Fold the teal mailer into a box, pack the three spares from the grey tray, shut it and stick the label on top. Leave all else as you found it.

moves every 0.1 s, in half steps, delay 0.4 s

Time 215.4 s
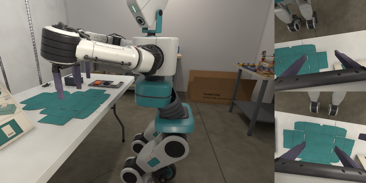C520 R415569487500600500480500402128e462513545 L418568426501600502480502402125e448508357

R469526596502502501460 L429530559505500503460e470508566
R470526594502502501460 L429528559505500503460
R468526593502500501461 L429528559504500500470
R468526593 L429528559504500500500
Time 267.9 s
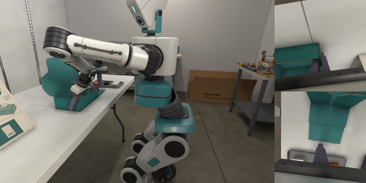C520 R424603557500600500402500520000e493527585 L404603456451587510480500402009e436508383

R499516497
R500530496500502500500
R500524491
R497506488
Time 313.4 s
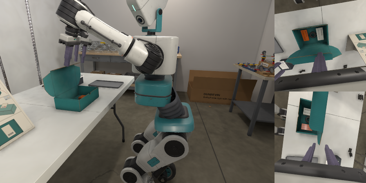C520 R395547532482598488403485521042e472509564 L399545474468595507479500402000e443484398

L498506499
L499472497
L501442494
L505428485
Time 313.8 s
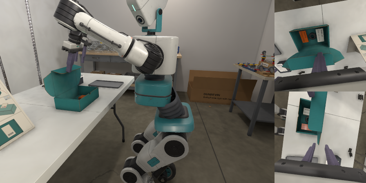C520 R395547532482598488403485521042e472509564 L399553474467594507479500402000e442486397

L506430474503492499500e520470481
L499452460512470493500e517478468
L489476446521446488500
L482494440525434485500
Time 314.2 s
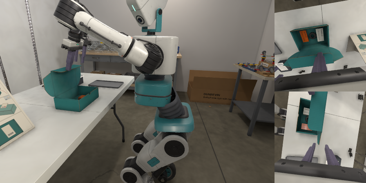C520 R395547532482598488403485521042e472509564 L400545473466594507479500402000e444482396

L481502442525432485540
L481506448525432485500
L476508453523432484500
L469512463522432482500
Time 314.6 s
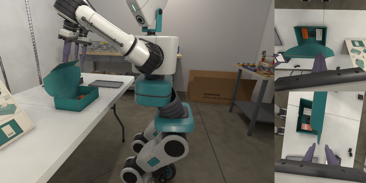C520 R395547532482598488403485521042e472509564 L398536463470595509508511401000e446480387

L465516472521430479500e495510496
L460518476519430478500e495510502
L456520481519434480500e488516507
L446534487517444484500e482524514
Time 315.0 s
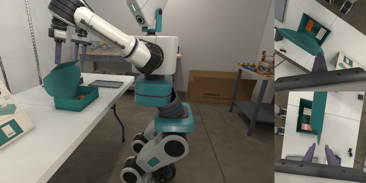C520 R395547532482598488403485521042e472509564 L394537452476596512558524422018e447483379

L443544494513456486500
L463530498506476492500
L487510500
hold
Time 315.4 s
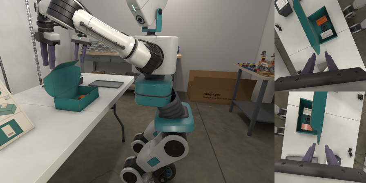C520 R395547532482598488403485521042e472509564 L384542448485597517591521465040e444487381

hold
R506520496499500497500 L503518504499502497500
R512540493500500496493 L506538505499502493493
R511548492499502493500 L505546507498502490500
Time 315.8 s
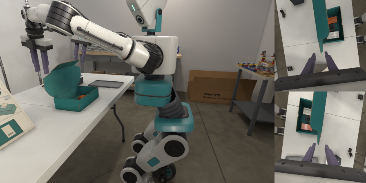C520 R395547532482598488403485521042e472509564 L378547447487597519597517480040e442490384

R506542492497502492500 L504544506498500490500
R502540492497500492497 L501540507497500492500
R498538495499500493493 L499536506499500493493
R497524496500500496493 L500522504500500496500
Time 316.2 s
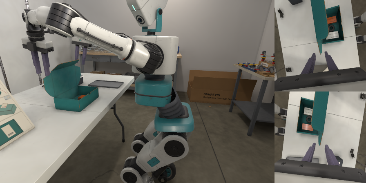C520 R396552531484598488403487521041e472513566 L379553448491598518597513479040e440493386

R498506499501500498493 L499508502499500497493
R500498500500500500493 L500500500500500500500
R500500500500500500493 L500500500500500500493
R500500500500500500493
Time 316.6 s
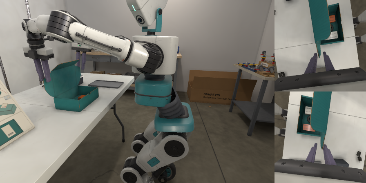C520 R397561530490599486403493522025e471516564 L379561449497598517597507479026e438497389

R500500500500500500495 L502500501500500500496
R500500500500500500496
R500500500500500500497 L500500500500500500497
hold
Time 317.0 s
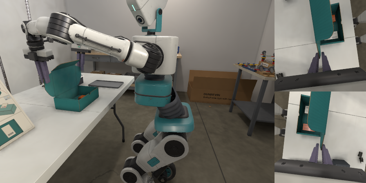C520 R396561529490599486403493522011e471516564 L379561449497599517597506479012e438497389

R500500500500500500497
hold
R502500501500504500500 L500500500500496500497
R511500496497524501504 L510500498502476501500
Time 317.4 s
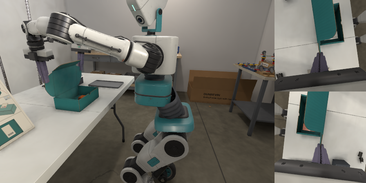C520 R396561529490599486403494522003e471516564 L379561450497599517597506479002e438497389

R519502493497544501500 L521500499503456499500
R523502489496554503500 L525502499503446499504
R522502486496556503500 L526502501504444500500e518470476
R521502484495556502500 L527502504504442500500e519470480
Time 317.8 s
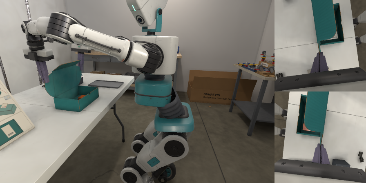C520 R397561529490599486403494525002e472516565 L379561450497599517598507482002e438496387

R522502482496556505500 L528502507506442501500
R521504479495556506500 L529504509507444503500
R522504477494556508500 L530504512506444505500
R518506476494556508500 L529506514509444504500
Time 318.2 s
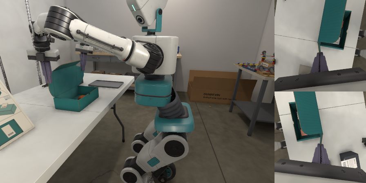C520 R402562527483598490421493561002e476517570 L385562449489598517597507522002e442491381

R517506475494556508500 L528506516509446504500
R515506474493554510500 L524506518511446505500e515468519
R513508473493554510500 L522508519513446506500e515466525
R511508472492554512500 L521508521513446506500e506480520
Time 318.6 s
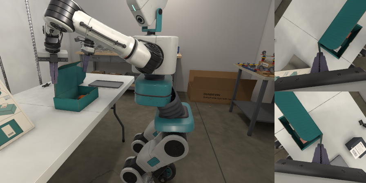C520 R406562523474596495454492588002e478518573 L391562452478596515579509561002e446485379

R510510474491554514500 L521510521514446509500e500492518
R511514472490550520500 L522514519518448513500
R512516475490544524500 L523516518518454518500e504486520
R517520484496528527500 L523520507516472523500e497500507
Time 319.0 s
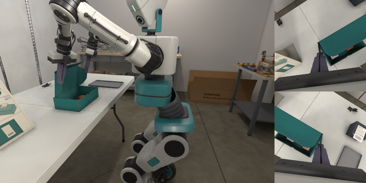C520 R409564517466594503495494600002e477519572 L396564455467594511547506588002e449478383

R520526492503510530500 L522526500509490527500e491514496
R520528496506502529500 L520528496508498529500e485524495
R517528497506500529500 L518528495507500528500e481524507
R517528497508500530500 L515530496506500529500
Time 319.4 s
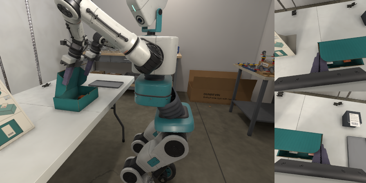C520 R412567512453588512529503596002e476522571 L401567459452587508514498599002e449476387

R516530499508500530500 L515530496506500529500
R512530497506500529500e499530493 L512530497507498528500
R510528498505500527500e494518490 L510528498507498526510e468554538
R505518498503500517500e493508492 L506518501506500516500e479540521
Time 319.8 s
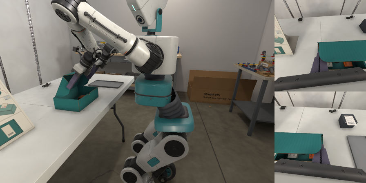C520 R416573510434573516530506595002e478528573 L405573458433573513513495599002e445482389

Le493514505
hold
R500500500 L500500500
hold
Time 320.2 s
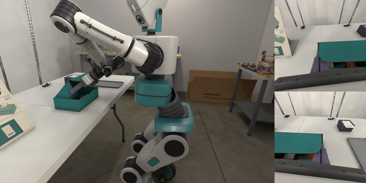C520 R419579510420556519528508596002e477532571 L408579458419556516515492599002e439491396

L503498499
L522482495498500495500
L538468485498502486500
L523468458496504467500
